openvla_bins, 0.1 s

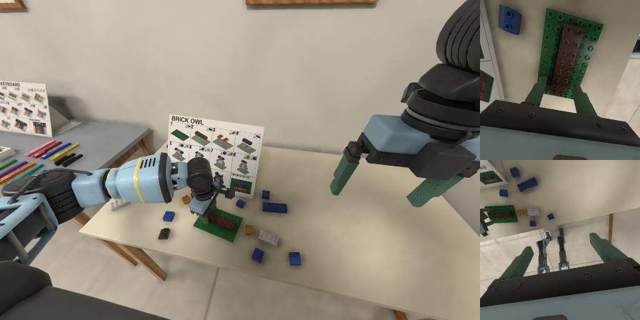R 223 52 262, 0 76 65, 98 12 -14, 110. L -111 195 583, 1 76 66, -37 61 -70, 50. Base. Camera 570, 0 -76 -65

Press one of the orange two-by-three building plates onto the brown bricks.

128 128 128 128 128 128 255 123 119 123 128 124 124 196 128 128 128
